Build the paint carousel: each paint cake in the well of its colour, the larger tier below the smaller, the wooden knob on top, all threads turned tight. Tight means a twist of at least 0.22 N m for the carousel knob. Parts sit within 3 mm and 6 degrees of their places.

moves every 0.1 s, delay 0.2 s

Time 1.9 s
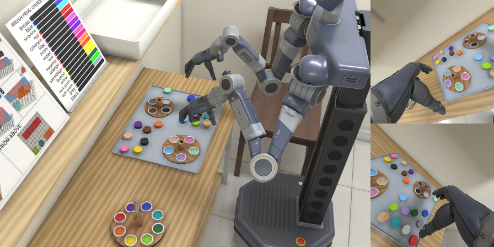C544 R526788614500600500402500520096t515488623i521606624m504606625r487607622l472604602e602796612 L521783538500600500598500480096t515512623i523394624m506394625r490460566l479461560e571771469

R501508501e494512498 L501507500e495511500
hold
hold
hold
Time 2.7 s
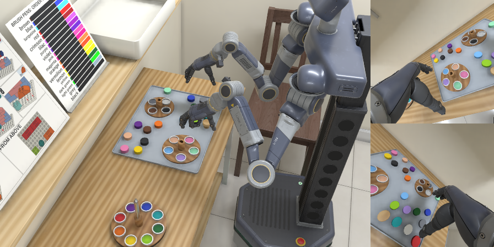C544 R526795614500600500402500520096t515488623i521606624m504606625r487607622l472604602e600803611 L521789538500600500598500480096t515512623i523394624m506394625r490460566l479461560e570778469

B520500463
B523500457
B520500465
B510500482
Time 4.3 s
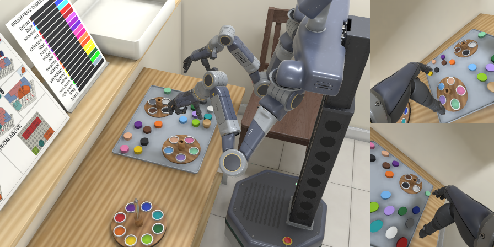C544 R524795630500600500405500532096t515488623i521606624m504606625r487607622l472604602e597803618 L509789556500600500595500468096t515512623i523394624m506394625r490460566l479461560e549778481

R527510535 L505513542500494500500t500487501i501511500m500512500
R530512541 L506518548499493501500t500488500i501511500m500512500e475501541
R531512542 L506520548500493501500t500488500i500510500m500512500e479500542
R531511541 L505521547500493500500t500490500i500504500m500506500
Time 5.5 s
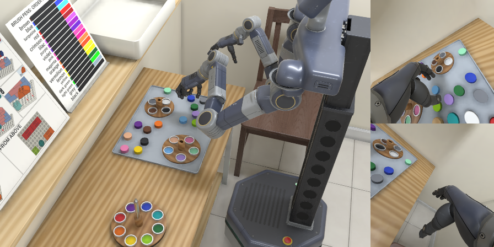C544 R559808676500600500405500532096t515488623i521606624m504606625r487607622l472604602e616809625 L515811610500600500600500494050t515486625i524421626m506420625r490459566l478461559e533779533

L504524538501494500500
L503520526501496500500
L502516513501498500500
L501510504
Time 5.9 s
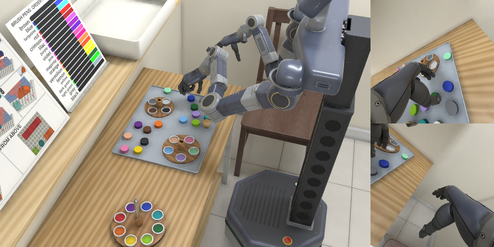C544 R563810681500600500405500532096t515488623i521606624m504606625r487607622l472604602e616809626 L517822630500600499600500505052t515487625i524420626m506420625r490460566l479461560e538776553

L500505500
L500502498
hold
hold
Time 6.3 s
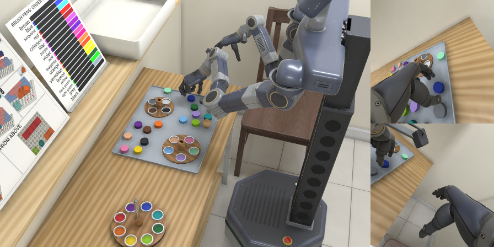C544 R562810681500600500405500532096t515488623i521606624m504606625r487607622l472604602e616809626 L517827634500600500600500506052t515487625i524420626m506420625r490460566l479461560e541777556

hold
hold
hold
R501499498 L501498498
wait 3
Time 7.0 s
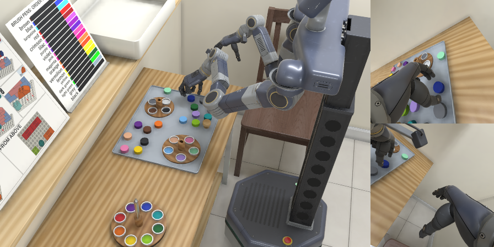C544 R563810681500600500405500532096t515488623i521606624m504606625r487607622l472604602e616809626 L518827633500600500600500506052t515487625i524420626m506420625r490460566l479461560e541777556

L500508499t500491500i500509500m500509500
L499516499t500488500i500512500m500512500
L499514499t500488500i500512500m500512500
L500508499t500497499i500503499m500502499l500500499
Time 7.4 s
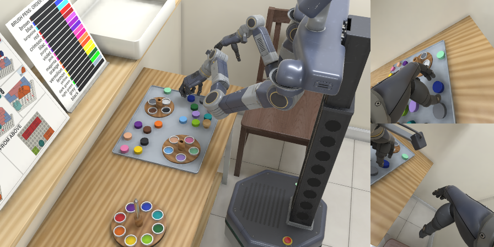C544 R563810681500600500405500532096t515488623i521606624m504606625r487607622l472604602e616809626 L517829633500600500600500506042t515482625i524425626m506425626r490460566l479461560e541777556

L501504499t500493498i499504499m500503499r500499498l500500498
Lt501488497i499506498m500505498r500500497l500500497
R500499499 Lt501488498r500500497
L500498498r500500497l501500497
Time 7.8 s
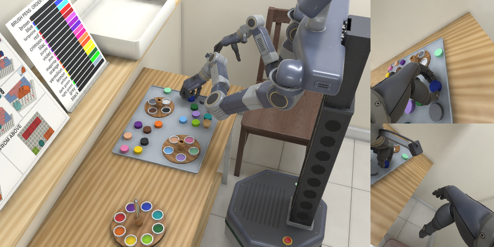C544 R563810681500600500405500532096t515488623i521606624m504606625r487607622l472604602e616809626 L517833633500600500600500506028t515475624i524432625m506432625r490460564l479461558e542779556

L500491496r500500497
L498484491500499500500t501489497i499506499m500505498r500500497l501499498
L493479476500498500500r500500497l500500498e488498481
L489479461500497500500e486502467
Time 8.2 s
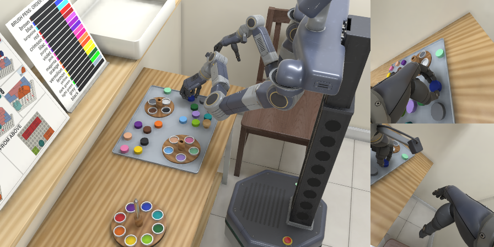C544 R562810681500600500405500532096t515488623i521606624m504606625r487607622l472604602e616809626 L517830632500600500600500506027t515474624i524432625m506432625r491460561l479461555e542779555

L486486451500496500500r500499497l500500498e490508459
L484493447500496500500e495510455
L484497447500496500500e499510454
L485499447500496500500r499499499l500499499e503509455
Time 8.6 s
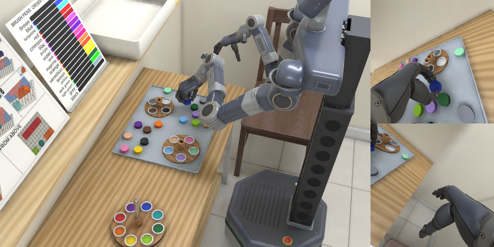C544 R562810681500600500405500532096t515488623i521606624m504606625r487607622l472604602e616809626 L510823612500600500599500512027t515474624i524432625m506432625r491459557l479460553e536781537

L485500447499496500500e506509455
R501499499 L484499447499497500500e509507457
L484500447500497500500r500498499l500499499e512506457
L484500447500496500500e515504459
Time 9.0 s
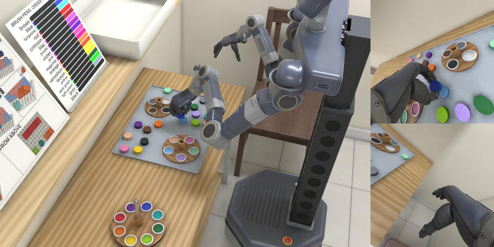C544 R562810681500600500405500532096t515488623i521606624m504606625r487607622l472604602e616809626 L503823592500600500599500517027t515474624i524432625m506432625r490459557l479459552e538785521

L484499447499496500500e516502462
L484499447499496500500e518501464
L485500447500496500500e519500465
L485499448500496500500e519498468
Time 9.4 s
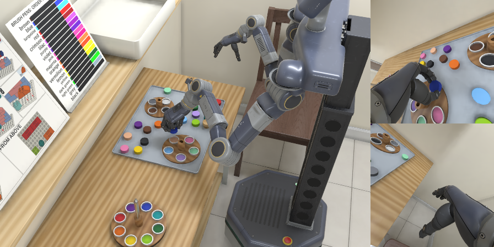C544 R562810680500600500405500532096t515488623i521606624m504606625r487607622l472604602e616809626 L495823568500600500597500523027t515474624i524432625m506432625r490457556l478459551e544787502

L484499448500496500500e520497471
L484499447500496500500e520496473
L485499447499496500500e519496476
L485499448499496501500e518495479
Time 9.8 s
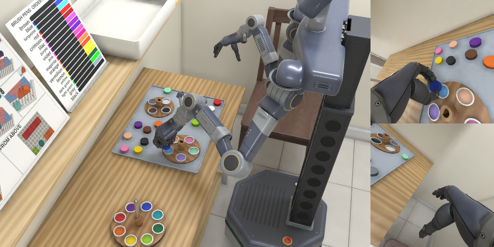C544 R562810680500600500405500532096t515488623i521606624m504606625r487607622l472604602e616809626 L487823542500600500596500529027t515474624i524432625m506432625r490457556l478459551e555786484

L484499448500496501500e517494480
L485499447500496500500e515493482
L486499447500496500500e513492484
L487499447500496500500e512492486
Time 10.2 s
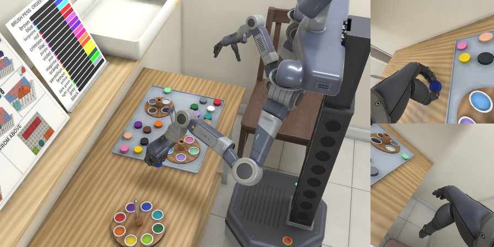C544 R562810680500600500405500532096t515488623i521606624m504606625r487607622l472604602e616809626 L480823522500600500594500534027t515474624i524432625m506432625r490457556l478459551e561784477

L490499447500496500500e512493488
L491499447500496501500e511493488
L493500447500496501500e510493489
L496500450499496500500e509493491
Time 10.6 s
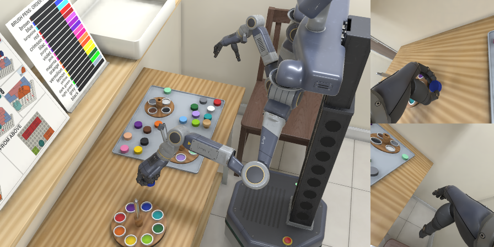C544 R562809680500600500405500532096t515488623i521606624m504606625r487607622l472604602e616809626 L474823498500600500592500540027t515474624i524432625m506432625r490457556l478459551e567781471

L498502463e506495495
L499505478500499501500e504499498
L500505491
L501504498
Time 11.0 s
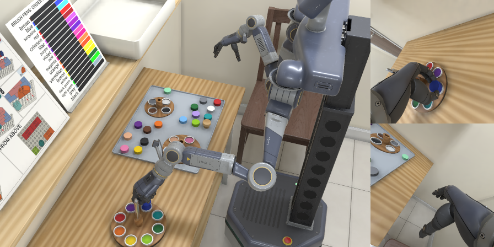C544 R562809680500600500405500532096t515488623i521606624m504606625r487607622l472604602e616809626 L472824479500600500590500544027t515474624i524432625m506432625r490457556l478459551e571778467

hold
hold
L501499500
hold
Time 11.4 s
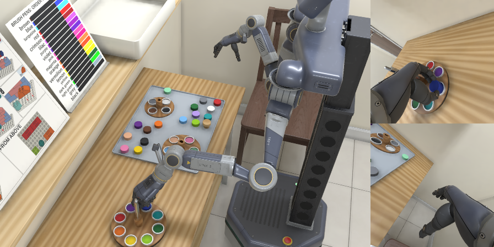C544 R562809680500600500405500532096t515488623i521606624m504606625r487607622l472604602e616809626 L471826477500600500590500544027t515474624i524432625m506432625r490457556l478459551e571778467

Lt500489498
hold
L502499502
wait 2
L501498501
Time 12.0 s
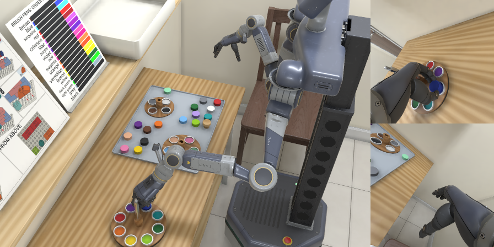C544 R562809680500600500405500532096t515488623i521606624m504606625r487607622l472604602e616809626 L471826478500600500590500544027t515474624i524433625m506432625r490457556l478459551e572779467

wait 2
L501501501
L501503501
L501505501500500499500
L501506500
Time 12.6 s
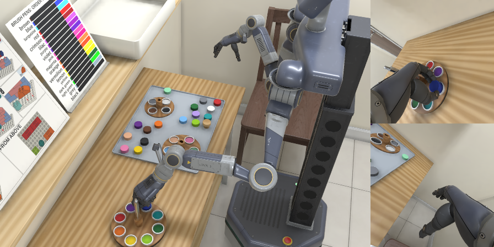C544 R562809680500600500405500532096t515488623i521606624m504606625r487607622l472604602e616809626 L471827478500600500590500544027t515474624i524433625m506432625r490457556l478459551e572779467

L501504500
hold
hold
L502500501t501492498i500504499m500504499
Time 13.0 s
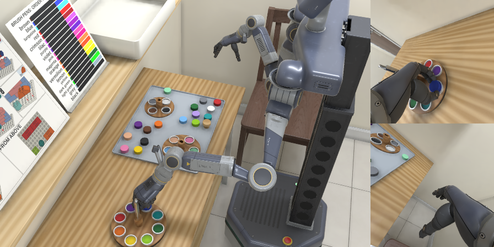C544 R562809680500600500405500532096t515488623i521606624m504606625r487607622l472604602e616809626 L471829478501600500590500544027t515474624i524433625m506432625r490457556l478459551e571779467

L502501501500500501500t500497500i500501500m500501500
L501500500t500501500i500499500m500499500
L500498500t500502500i500498500m500498500
L500491503t500503500i500497500m500497500
L500485510t500504500i500496500m500496500
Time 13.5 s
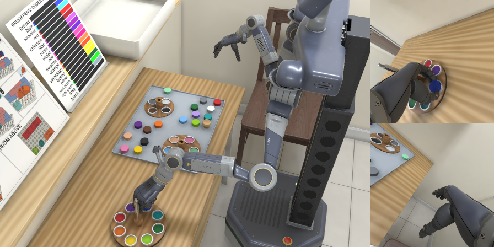C544 R562809680500600500405500532096t515488623i521606624m504606625r487607622l472604602e616809626 L471829478500600500590500544030t515476625i524431625m506430625r490457556l478459551e572780468

L499483526500501500500t500510500i500490500m500490500r500502504l500500503
L497483541500502500500m500492500l500501503e483496504
L496488550500502500500i500494500r500502507l501502506e478497508
L496494553500502500500m500498500r500500504l500501503e476500512
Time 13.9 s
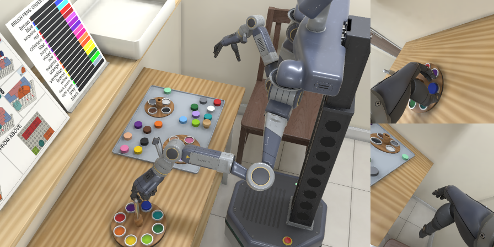C544 R562809680500600500405500532096t515488623i521606624m504606625r487607622l472604602e616809626 L471823486500600500590500543045t515483625i524424626m506423625r490458558l478459552e570779468

L496498554500503500500r500500504l500500503e475501516
L496499553l500500502e474501519
L496500553500502500500r500500502e473500521
L496500553500503500500r500500502e472500523
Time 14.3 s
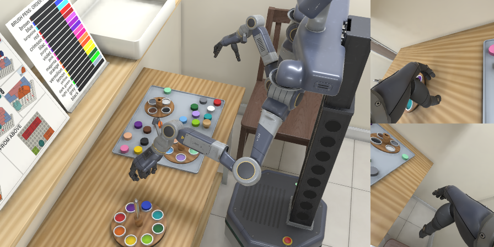C544 R562809680500600500405500532096t515488623i521606624m504606625r487607622l472604602e616809626 L469821512500600500592500539052t515487624i524420625m506420625r490459564l478460557e557779475

L496499553500503500500l500500501e471498526
L496498553500502500500r500501501e472497528
L496499553500502500500e473496531
L496501553500502500500l501501501e475496533
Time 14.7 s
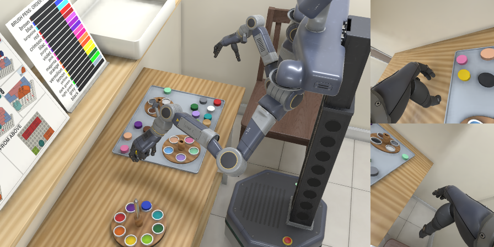C544 R562810680500600500405500532096t515488623i521606624m504606625r487607622l472604602e616809626 L467821533500600500593500536052t515487624i524420625m506420625r490459566l478460559e548779483

L496505552500502500500e478496535
L497508547500503501500e482497534
L498511532
L499512517
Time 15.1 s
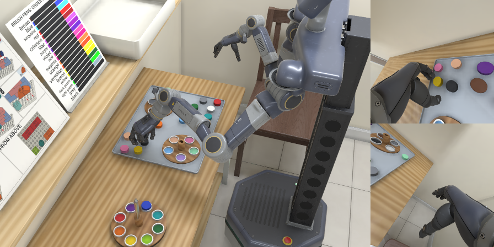C544 R562810680500600500405500532096t515488623i521606624m504606625r487607622l472604602e616809626 L466823556500600499594500533052t515487624i524420625m506420625r490460566l479461560e537777498

L500509506501500500500
L501505501
hold
hold
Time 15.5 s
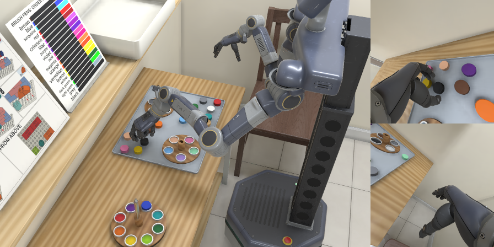C544 R562810680500600500405500532096t515488623i521606624m504606625r487607622l472604602e616809626 L465828563500600500595500532052t515487624i524420625m506420625r490460566l479461560e535778506

hold
hold
hold
L501500499
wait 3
L500506499t500491500i500509500m500508500
L500512499t500488500i500512500m500512500
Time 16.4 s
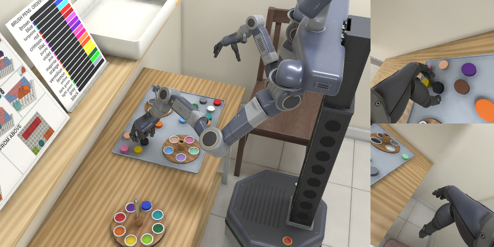C544 R562810680500600500405500532096t515488623i521606624m504606625r487607622l472604602e616809626 L465828563500600500595500532052t515487624i524420625m506420625r490460566l479461560e535778506

L501511499t500488500i500511500m500512500
L501507500t500496500m500505500
L501503499m500503500
Lt501496499i499502500m500501500r500500499l500500499
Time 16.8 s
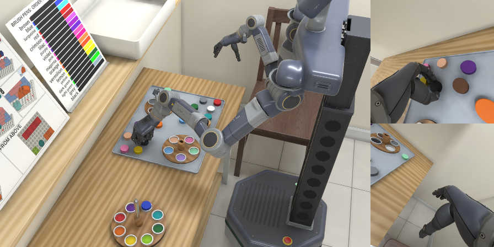C544 R562810680500600500405500532096t515488623i521606624m504606625r487607622l472604602e616809626 L465833563500600500595500532029t515476625i524432626m506432625r490460566l479461560e536779506

Lt501491498i499504499m500503499r500500497l500500498
L501499500t501487497i499506498m500505498l501500497
L502492503r500500497
L505484509t501487497i499508498m500506498r500500497l501499497
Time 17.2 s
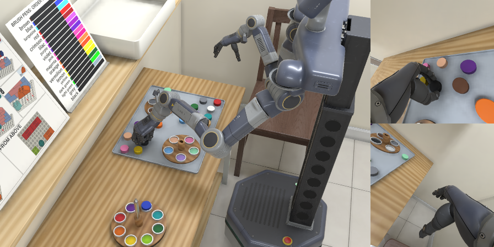C544 R562810680500600500405500532096t515488623i521606624m504606625r487607622l472604602e616809626 L465833563500600500595500532028t515475624i524433626m506432625r490460564l479461558e536779506

L511481524r500500497e490491513
L518482539r500500497l500500498e487491524
L522488548r500500497l500500498e489494533
L523494551e492496538
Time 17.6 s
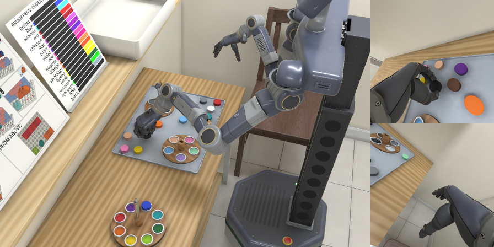C544 R562809680500600500405500532096t515488623i521606624m504606625r487607622l472604602e616809626 L468827570500600500595500532027t515475624i524433625m506433625r491460561l479460555e534778509

L523498551r500499498l500499498e494495541
L523499550
L522500549
L521502546r499499499l500499499
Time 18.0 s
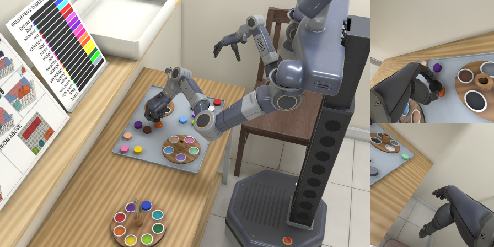C544 R562810681500600500405500532096t515488623i521606624m504606625r487607622l472604602e616809626 L479825593500600500595500532027t515475624i524433625m506433625r491460558l479460553e531775524

L516504535
L510505522
L505505509t501488497r500499499l500499499
L502504501
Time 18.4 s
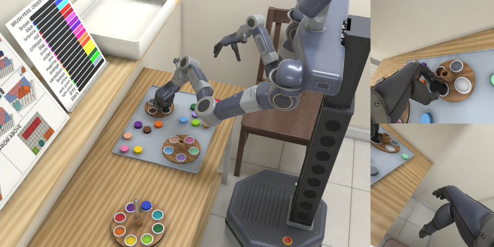C544 R563810681500600500405500532096t515488623i521606624m504606625r487607622l472604602e616809626 L487826611500600500595500532027t515475624i524433625m506433625r490459557l478459552e532774542

hold
Lr500498499
hold
hold
L500502499e498497501
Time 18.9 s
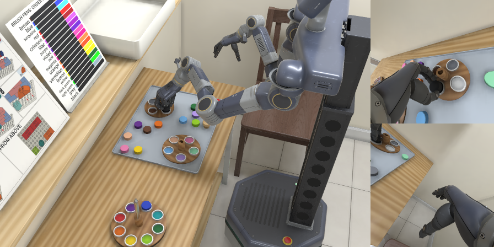C544 R562810681500600500405500532096t515488623i521606624m504606625r487607622l472604602e616809626 L487828612500600500595500532027t515475624i524433625m506433625r490457556l478458551e533774544

L500504499
L500505499
L501505499
L501503499
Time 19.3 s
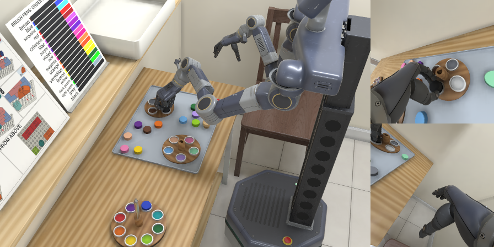C544 R562810681500600500405500532096t515488623i521606624m504606625r487607622l472604602e616809626 L487830612500600500595500532027t515475624i524433625m506433625r490457556l478458551e533774544

hold
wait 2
L501500499t500494499i500503499m500503499
L501501499t500501500i500501500m500501500
Lt500501500i500498500m500498500
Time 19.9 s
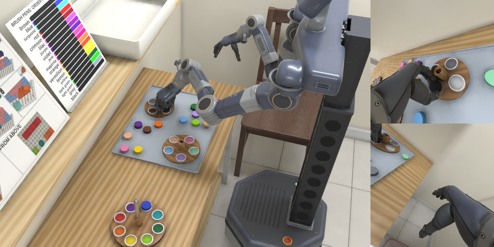C544 R562810681500600500405500532096t515488623i521606624m504606625r487607622l472604602e616809626 L487831612500600500595500532027t515475624i524433625m506433625r490457556l478458551e533774544

L500499499t500502500i500497500m500497500
L500492499t500503500i500496500m500496500
L501482500t500507500i500491500m500492500r500501502l500501501
L501469503t500509500i500490500m500490500r500504504l501503503
